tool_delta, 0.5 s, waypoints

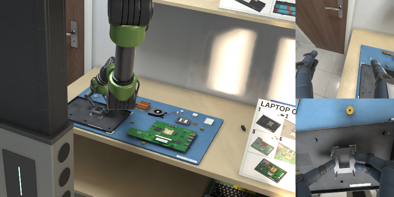R -151 973 1682, 0 100 0, 91 0 -41, 40, tips 0 -29 129, 12 28 131, -12 28 131. L -409 752 1786, 16 68 71, 97 2 -24, 126, tips 0 75 145, 12 -74 147, -12 -74 147. Base. Camera 1854, 3 47 88, 100 -7 0

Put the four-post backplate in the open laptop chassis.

R498502506500500500485t500505498i500496499m500496499 L500500500 B500500500
